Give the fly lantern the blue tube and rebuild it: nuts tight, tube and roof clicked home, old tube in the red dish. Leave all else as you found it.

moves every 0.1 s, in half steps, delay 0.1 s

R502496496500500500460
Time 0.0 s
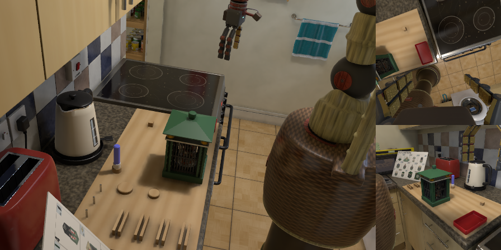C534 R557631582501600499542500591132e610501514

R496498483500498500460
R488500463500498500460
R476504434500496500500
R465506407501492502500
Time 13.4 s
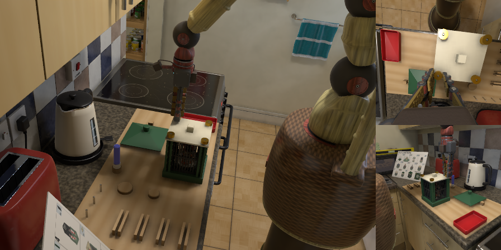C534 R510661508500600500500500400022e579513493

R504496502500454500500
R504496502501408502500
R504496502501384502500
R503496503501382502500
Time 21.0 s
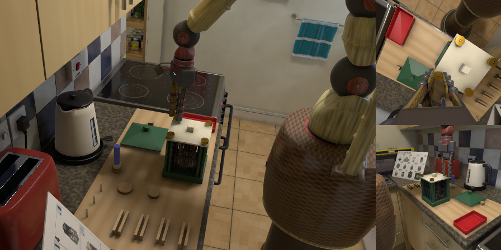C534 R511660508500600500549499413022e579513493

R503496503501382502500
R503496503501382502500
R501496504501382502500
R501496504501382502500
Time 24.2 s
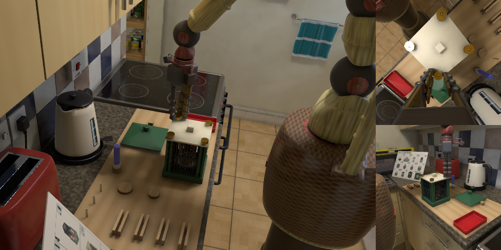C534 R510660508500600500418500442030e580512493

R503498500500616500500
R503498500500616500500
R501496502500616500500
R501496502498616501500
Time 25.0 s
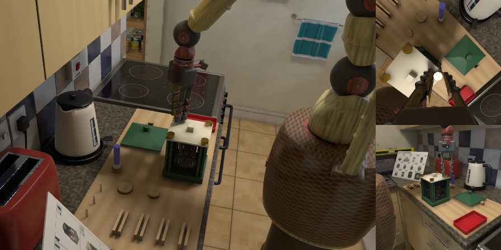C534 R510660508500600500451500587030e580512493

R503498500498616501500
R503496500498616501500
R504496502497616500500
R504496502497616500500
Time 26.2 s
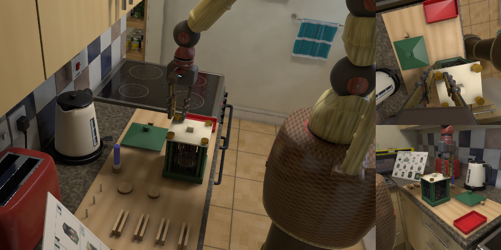C534 R510660508500600500591500459030e580512493

R503498500498616501500
R503498500498616501500
R503496500500608500482
R503496500500570500500
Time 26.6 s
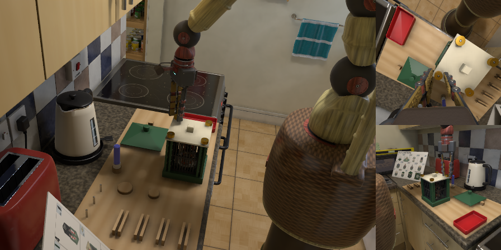C534 R511660508500600500531500405030e580512493

hold
hold
hold
hold
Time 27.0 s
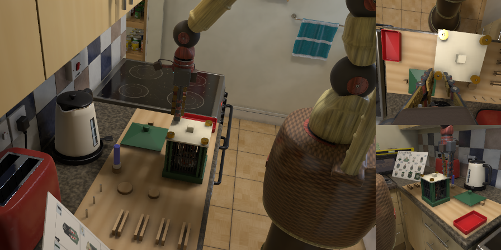C534 R510660508500600500500500400024e580512493

hold
hold
hold
hold
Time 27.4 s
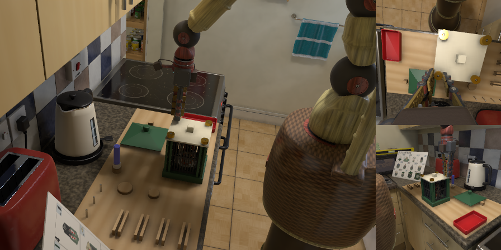C534 R510660508500600500500500400022e580512493

hold
hold
R504496502500454500500
R504496502500408500500
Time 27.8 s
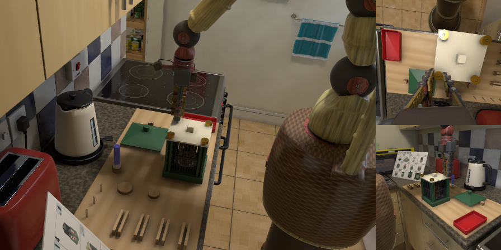C534 R510660508500600500501500400022e580512493

R503496503500388500500
R503496503500386500500
R503496503501384502500
R503496503501384502500
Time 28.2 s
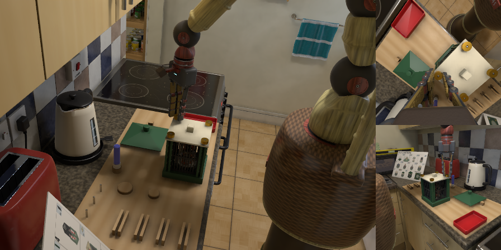C534 R511660508500600500567500425022e580513493

R501496502503384500500
R501496502503384500500
R501496502501384502500
R501496502500384500500
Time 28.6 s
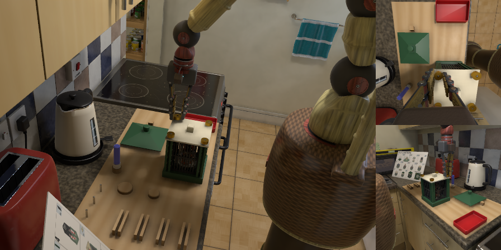C534 R511660508501600500600499499022e580513493

R501496502500384500500
R501496502501386502500
R501496502501386502500
R501496502501384502500
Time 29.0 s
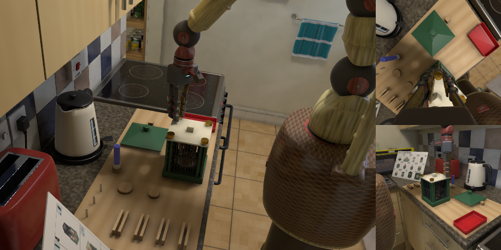C534 R511660508500600500568500573022e580513493

R501496502501384502500
R501496502501384502500
R501496502501384502500
R501496502501384502500
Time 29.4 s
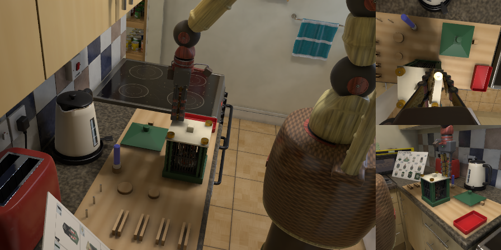C534 R511660508500600500491500600022e580513493

R501496502501384502500
R501496502501386502500
R501496502501386502500
R501496502501384502500
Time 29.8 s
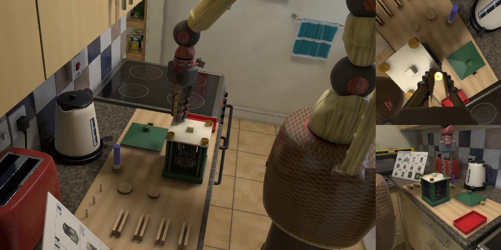C534 R511660508500600500421501561022e580513493

R501496502501384502500
R501496502501384502500
R501496502501384502500
R501496502501384502500
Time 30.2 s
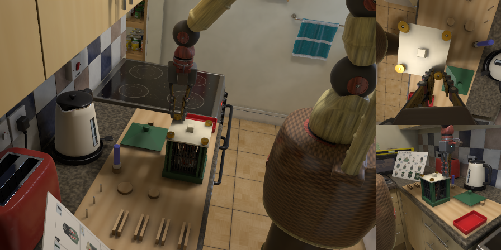C534 R511660508501600500402501482022e579513493

R501496502501384502500
R501496502501392502510
R501496502500428503508
R501496502500468503500
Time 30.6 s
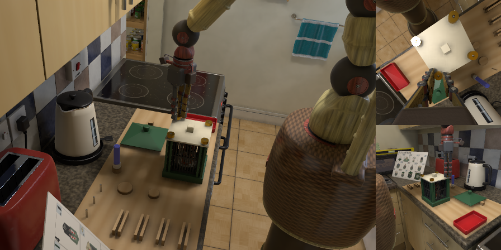C534 R511660508501600500445501416022e579513493

hold
R504498502501506502500
R506498501500546500500
R506496501500586500500
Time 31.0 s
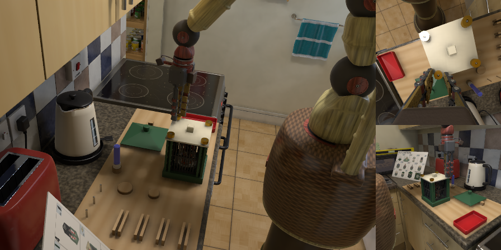C534 R510660508500600500456500410030e580513493

R506496501500608500500
R503496500498614501500
R503498500498614501500
R503498500500614500500
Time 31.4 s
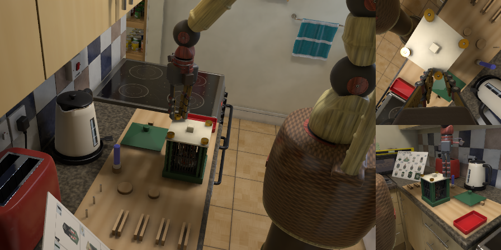C534 R510660508500600500409500459030e580512493

R504498502500612500500
R503496500498612501500
R504496502498614501500
R504496502500614500500
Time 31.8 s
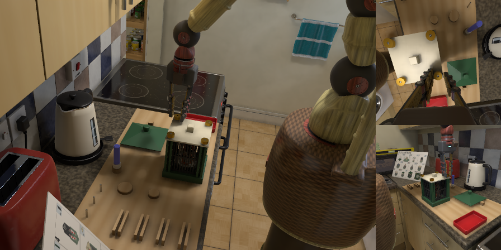C534 R510660508500600500408500538030e580512493

R504496502499614498500
R503496500498612501500
R501498502498612501500
R503498500500606500482
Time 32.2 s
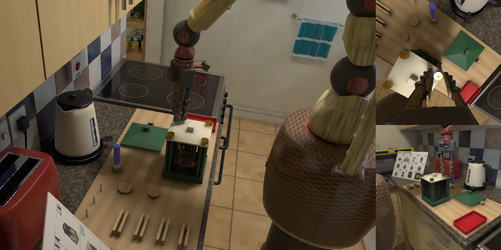C534 R510660508500600500465500594030e580512493

R503496500500570500500
R503496500500530500500
R504496502498508501500
R504498502500496500500
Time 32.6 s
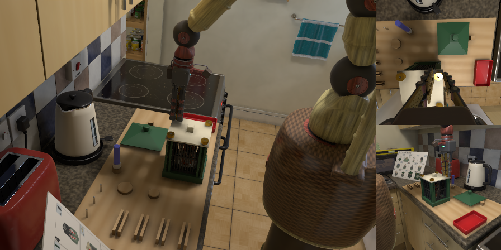C534 R510660508500600501516499599024e580512493

R504496502500456500500
R504496502500412500500
R504496502500390500500
R504496502500386500500
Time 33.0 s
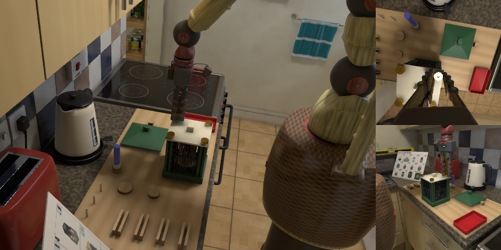C534 R510660508500600500486500599022e580512493

R504496502500386500500
R503496503503386500500
R503496503503386500500
R503496503501386502500
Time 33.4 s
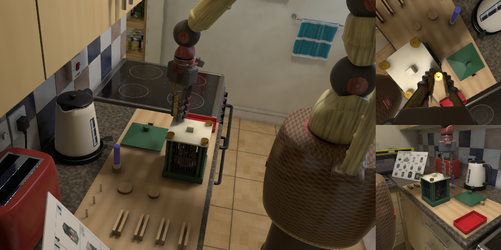C534 R511660508500600500418500557022e580512493

R503496503501386502500
R503496503503386500500
R501496502503384500500
R501496502500384500500
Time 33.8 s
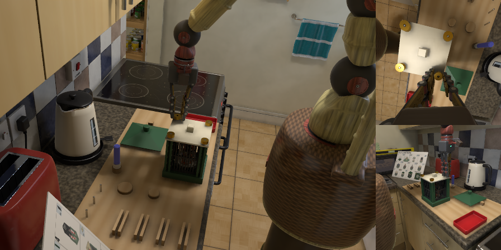C534 R511660508500600500402500479022e580512493

R501496502500386500500
R503496503501394502500
R501492502501432502500
R501488502501474502500
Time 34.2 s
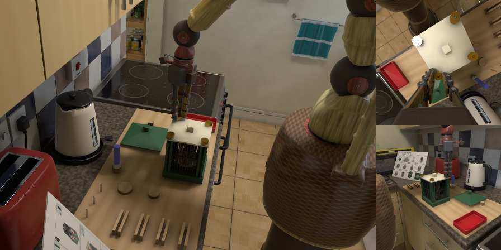C534 R511660508501600500448500415022e580512493

hold
hold
hold
R501478502500512500500
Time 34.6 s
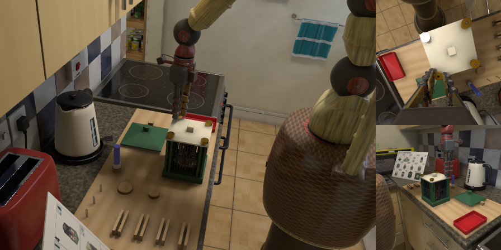C534 R511659508500600500458500409022e580512493

R503462497500528500500
R507452474500550503500
R514458444498570501500
R515472415500580500500
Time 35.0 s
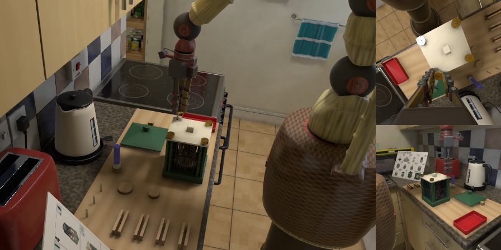C534 R511653506500600500441500419022e584509491

R517488398499582498500
R518500389497582500500
R517500392497582500500
R519498394497582500500
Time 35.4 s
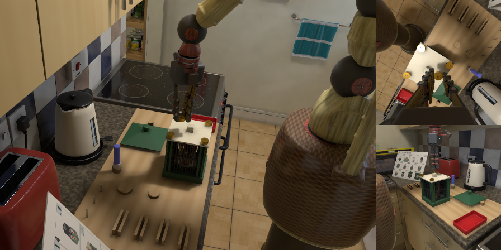C534 R513650486500600501406500465022e588506483

R519502394497582500500
R521516397496586501500
R525536404496590501500
R527562423497590500500
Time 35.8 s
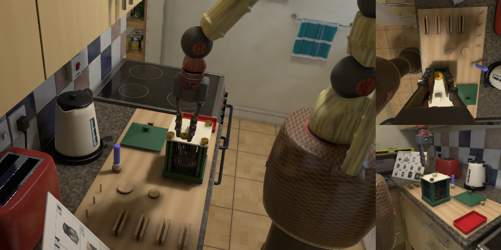C534 R517652464500600501403499524022e589506474

R527582441497588500500
R527594454496586501500
R528596459496584501500
R529598460497582500500
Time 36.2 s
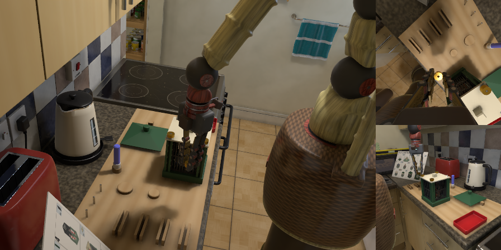C534 R522667450500600501436499577022e582513467

R531596459498580501500
R528592461498576501500
R526582466498570501500
R519566476498552501500
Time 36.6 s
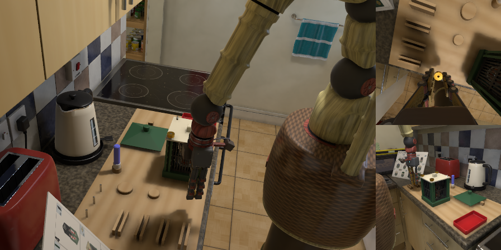C534 R527688441500600501488499599022e572525458

R513548487498534501500
R509534495497516500500
R504528499498506501500
R503516500
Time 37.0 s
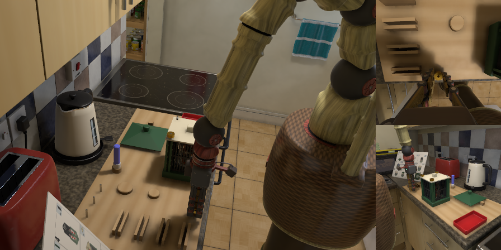C534 R530699437500600500515500599022e567533453

R504504502500500500500
hold
R504500502
hold
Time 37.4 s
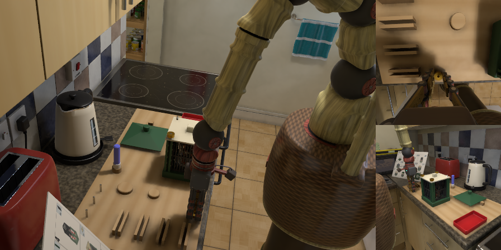C534 R529701437500600500516500599022e566534453

hold
R504500502500500500518
hold
hold
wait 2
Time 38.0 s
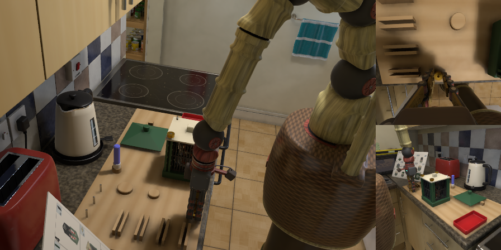C534 R529701437500600500516500599022e566534453

hold
hold
hold
hold
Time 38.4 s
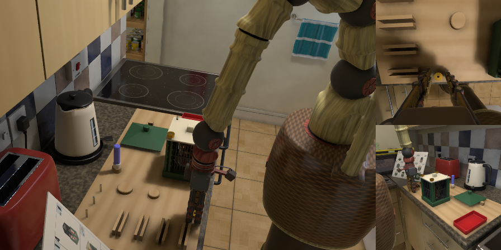C534 R530702437500600500516500599040e566535453

hold
R503480500500516500500
R501458502500534500500
R502428509498556501500
R505408519500574500500
